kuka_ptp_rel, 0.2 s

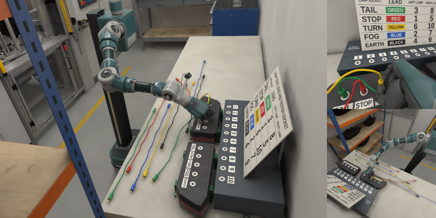R joints 38 62 -34 68 82 -40 29, 648 -458 79, 30 49 -82, 87 -49 3, 2, tips 19 34 107, 19 57 108, 7 45 62, -10 44 56, -22 42 51. Torso joints 716. Base. Camera 776 -1452 788, -27 79 -55, 96 27 -10

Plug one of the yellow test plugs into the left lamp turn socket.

PTP_REL {A1 -0.06, A2 -0.37, A3 -0.06, A4 -0.51, A5 -0.06, A6 0.21, A7 -0.39}
GRIP(0.0)
